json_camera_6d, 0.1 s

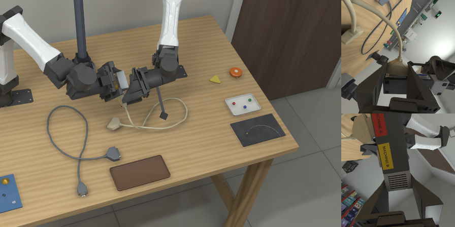R -157 -103 1807, 82 -23 53, -29 -96 4, 56. L -155 -37 1920, -92 32 -24, 18 -20 -96, 52. Camera 2391, 13 -64 -76
{"right": {"position": [-0.157, -0.103, 1.807], "rotation": [-0.496, 0.184, 0.848, -0.293, -0.955, 0.036], "gripper": 0.056}, "left": {"position": [-0.155, -0.037, 1.920], "rotation": [0.361, 0.924, -0.129, 0.175, -0.203, -0.963], "gripper": 0.052}}

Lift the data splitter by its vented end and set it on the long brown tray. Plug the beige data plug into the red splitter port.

{"right": {"position": [-0.157, -0.103, 1.807], "rotation": [-0.495, 0.187, 0.849, -0.294, -0.955, 0.040], "gripper": 0.046}, "left": {"position": [-0.155, -0.037, 1.921], "rotation": [0.357, 0.927, -0.111, 0.183, -0.186, -0.965], "gripper": 0.042}}
